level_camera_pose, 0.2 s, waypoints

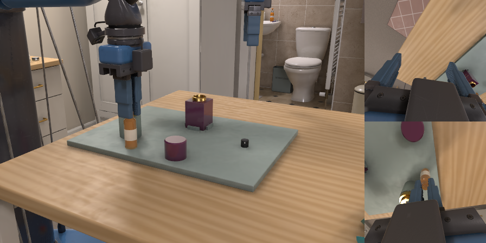R -101 201 665, 0 100 0, -51 0 -86, 14. L 180 108 993, 0 100 0, -7 0 -100, 94. Camera 1089, 0 32 95, 100 1 0
R475550416500600500449500414014 L545527498500600500493500400094

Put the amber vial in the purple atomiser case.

R475549417500600500450500414000
